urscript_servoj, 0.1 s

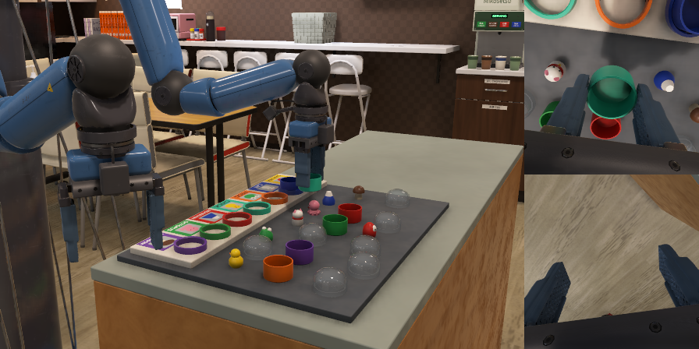R joints 5 16 99 0 -115 29, 515 -251 940, 0 0 -100, 56 83 0, 94. L joints 12 11 97 0 -108 -12, 489 301 890, 0 0 -100, 0 100 0, 47. Torso joints 737. Base. Camera 1063 -728 1226, -54 80 -27, 83 56 -1
servoj([0.0817, 0.2753, 1.7335, 0.0008, -2.0134, 0.5116]) # right
rq_move(0) # right
servoj([0.2058, 0.1847, 1.6974, -0.0030, -1.8787, -0.2038]) # left
rq_move(127) # left
set_torso([0.737])
set_base([0.000, 0.000, 0.0000])

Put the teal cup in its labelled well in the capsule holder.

servoj([0.0819, 0.2747, 1.7348, 0.0011, -2.0133, 0.5115]) # right
servoj([0.1400, 0.0798, 1.8236, 0.0031, -1.9063, -0.1360]) # left
rq_move(134) # left
set_base([0.000, 0.000, 0.0001])
